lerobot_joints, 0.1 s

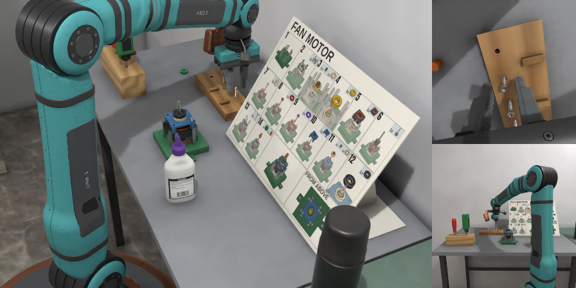R joints -12 0 110 0 70 -62, 625 124 61, 0 0 -100, -96 27 0, 28. Camera -248 -828 889, 50 60 -62, 77 -64 0
{"j1.pos": -12.5, "j2.pos": 0.1, "j3.pos": 110.2, "j4.pos": -0.1, "j5.pos": 69.6, "j6.pos": -61.6, "grip.pos": 25}

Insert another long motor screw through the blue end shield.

{"j1.pos": -12.5, "j2.pos": 0.1, "j3.pos": 110.3, "j4.pos": -0.1, "j5.pos": 69.7, "j6.pos": -61.5, "grip.pos": 0}
